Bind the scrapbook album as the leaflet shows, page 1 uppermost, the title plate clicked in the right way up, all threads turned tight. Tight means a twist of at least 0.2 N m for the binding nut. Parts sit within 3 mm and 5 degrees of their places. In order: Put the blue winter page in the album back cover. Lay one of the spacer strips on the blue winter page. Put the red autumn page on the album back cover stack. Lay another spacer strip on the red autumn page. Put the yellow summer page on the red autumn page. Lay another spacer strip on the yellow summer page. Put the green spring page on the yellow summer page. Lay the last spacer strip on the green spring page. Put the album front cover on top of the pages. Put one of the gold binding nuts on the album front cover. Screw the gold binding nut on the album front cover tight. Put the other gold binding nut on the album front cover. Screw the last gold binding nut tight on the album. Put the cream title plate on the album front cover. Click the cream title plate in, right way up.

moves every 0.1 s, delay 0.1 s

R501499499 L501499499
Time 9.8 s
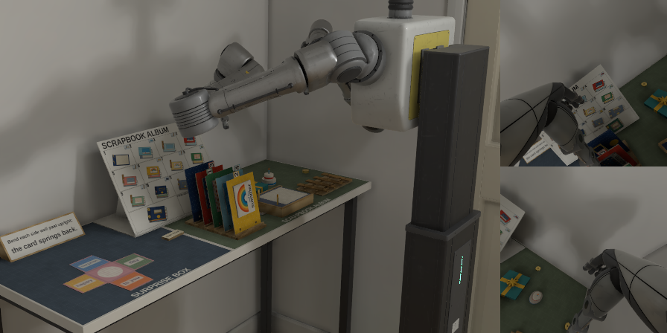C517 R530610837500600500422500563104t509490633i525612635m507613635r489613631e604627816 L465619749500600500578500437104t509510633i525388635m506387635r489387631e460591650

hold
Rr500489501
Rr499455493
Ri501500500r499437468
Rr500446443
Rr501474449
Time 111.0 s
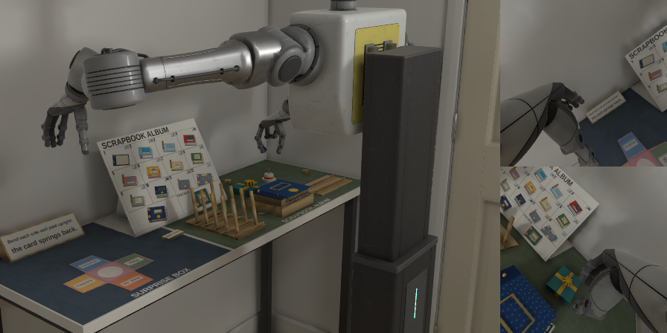C517 R513655801500600500408500539038t514524634i526578635m507577635r489543571e623578786 L384611650500600500579500438104t509510633i525388635m506387635r489387631e436554548

hold
hold
hold
hold
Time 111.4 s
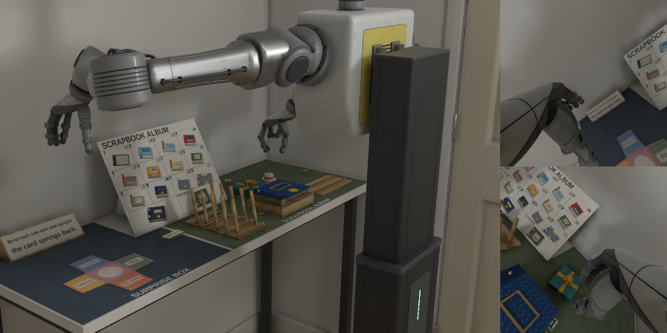C517 R514654800500600500408500539038t514524634i526578635m507577635r489543571e622579786 L386611648500600500579500438104t509510633i525388635m506387635r489387631e435555549

hold
hold
hold
R492501506
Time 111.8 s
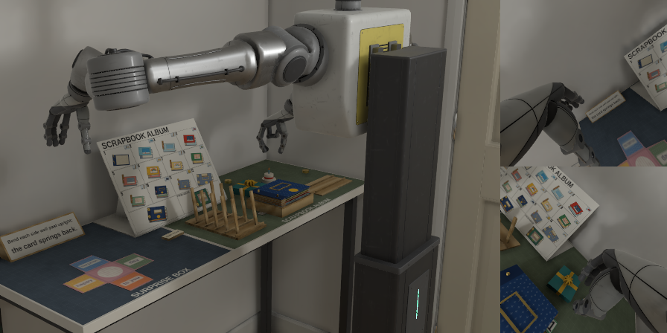C517 R514654800500600500408500539038t514524634i526578635m507577635r489543571e622578786 L385611649500600500579500438104t509510633i525388635m506387635r489387631e435554548

R481503514
R469504524
R460505531
R455505534
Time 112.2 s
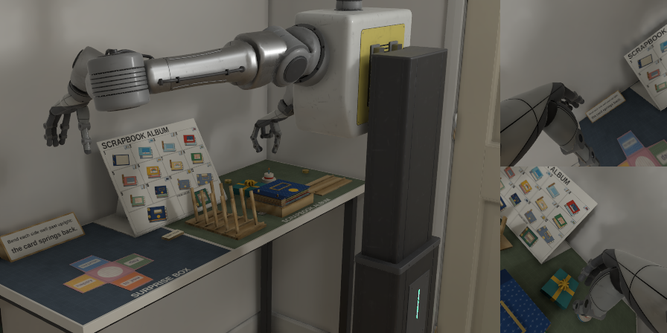C517 R504656808500600500408500539038t514524634i526578635m507577635r489543571e610583789 L385611649500600500579500438104t509510633i525388635m506387635r489387631e435555549

R454508534
R456516533
R460526530
R467533526
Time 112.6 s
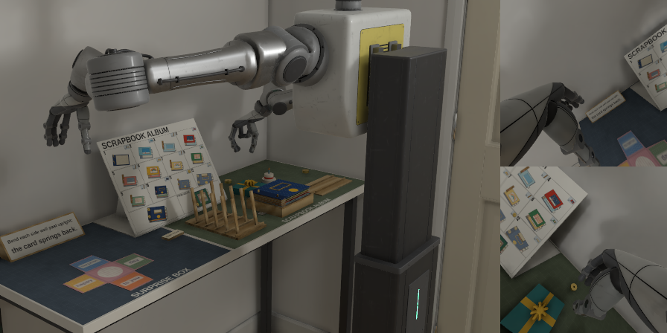C517 R484662823500600499408501539038t514524634i526578635m507577635r489543571e587589791 L385611649500600500579500438104t509510633i525388635m506387635r489387631e435555549

R474535520
R484533512
R493528506
R499520503
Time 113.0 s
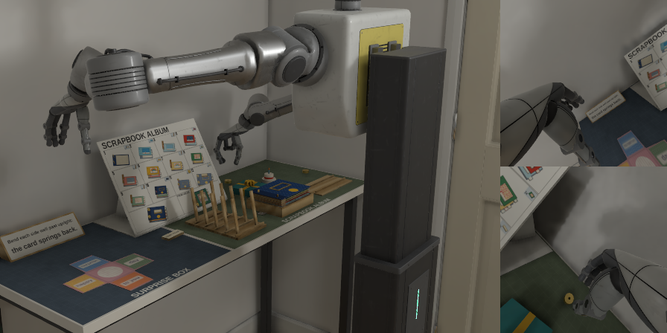C517 R474677830500600499408501539038t514524634i526578635m507577635r489543571e572596787 L385611649500600500579500438104t509510633i525388635m506387635r489387631e435554548

R501513500501500500500
R502507499
hold
hold
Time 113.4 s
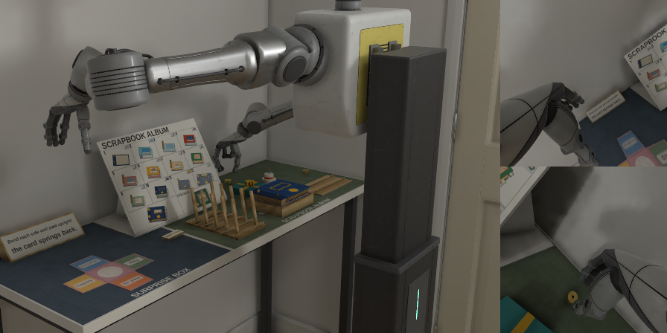C517 R473682831500600500408500539038t514524634i526578635m507577635r489543571e571598786 L385611649500600500579500438104t509510633i525388635m506387635r489387631e435554548

hold
R501504499
R501510499
R502515500
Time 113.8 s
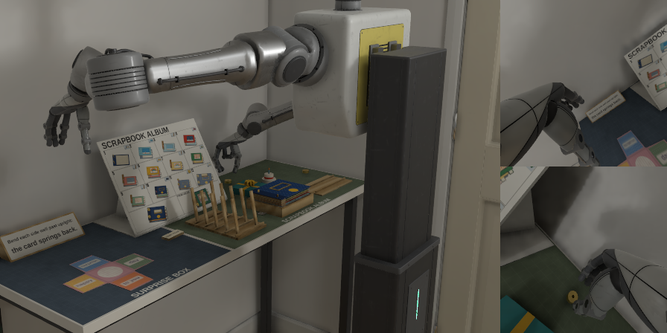C517 R473683831500600500408500539038t514524634i526578635m507577635r489543571e570598786 L385611649500600500579500438104t509510633i525388635m506387635r489387631e435554548

R502517500e488505495
R501516499500500501500
R501512500
R502506500
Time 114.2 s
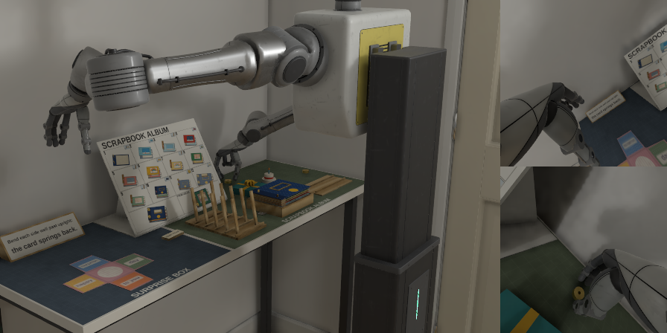C517 R473690831500600500408500539038t514524634i526578635m507577635r489543571e567601784 L385611649500600500579500438104t509510633i525388635m506387635r489387631e435555548

hold
hold
Rt501505500i500497500m500497500
R501500499t501506500i500494500m500493500
Rt501506500i500491500
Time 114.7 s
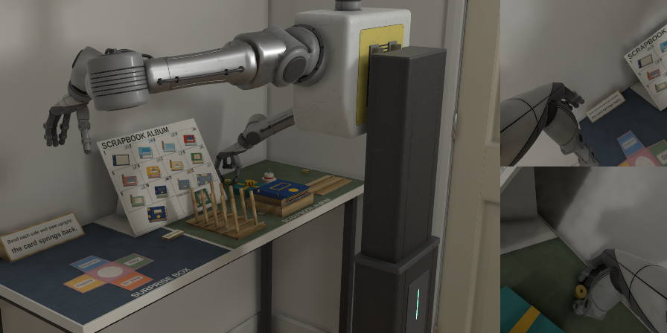C517 R474692831500600500408500539034t514526634i526576635m507576635r489543571e566601783 L385611649500600500579500438104t509510633i525388635m506387635r489387631e435554548

Rt501506500i500496500m500495500
Rt501505500i500495500m500496500
Rt501505500
Rt500505498m500498499
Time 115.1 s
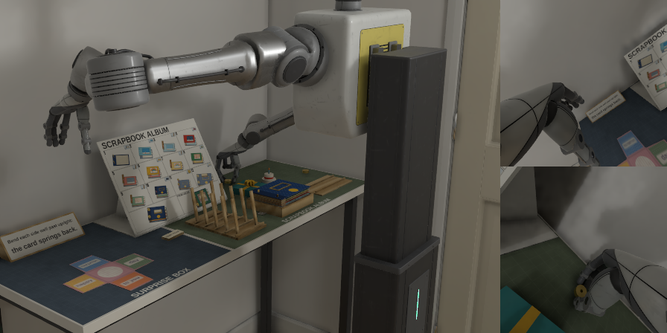C517 R474692831500600500408500539024t515530635i526570635m507570635r489543571e566601783 L385611649500600500579500438104t509510633i525388635m506387635r489387631e435555548

Rt501514496i499494498m500494498r500500498
Rt502521493i498490497m500490496r500500497
Rt502521493i498489496m500489495r500500497
R502499499t501520494m500490496r500500497
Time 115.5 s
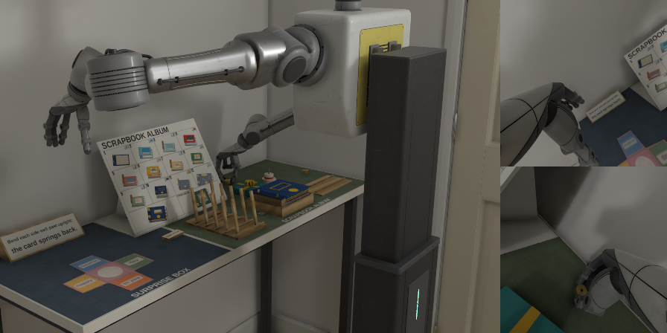C517 R473692831500600500408500539017t516534634i526567635m507568635r489543569e566601783 L385611649500600500579500438104t509510633i525388635m506387635r489387631e435555548

Rt501520494r500500497
Rt501520493m499490496r500500497
Rt501520493r500500497
Rt501519494i499491497r500501497
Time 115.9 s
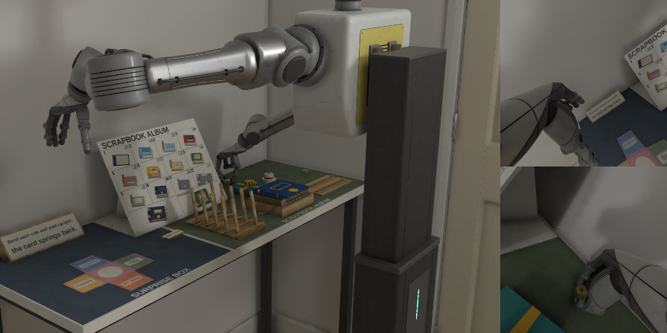C517 R474692831500600500408500539017t516534634i525567635m506567635r489543565e566602783 L385611649500600500579500438104t509510633i525388635m506387635r489387631e435554548

Rt501518494m500491496r500501497
Rt501517494
Rt500517495m500492497r500501498
Rt500516495
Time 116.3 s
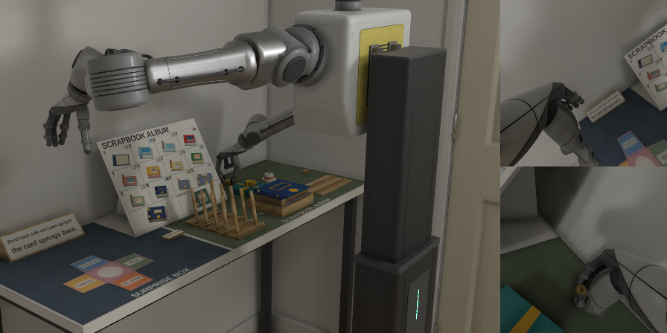C517 R474692831500600500408500539016t516534634i526566635m506567634r489544562e566602783 L385611649500600500579500438104t509510633i525388635m506387635r489387631e435554548

Rt500516495r500501499
Rt500516495i498492498r499502499
Rt500516495
R502498499t500515495
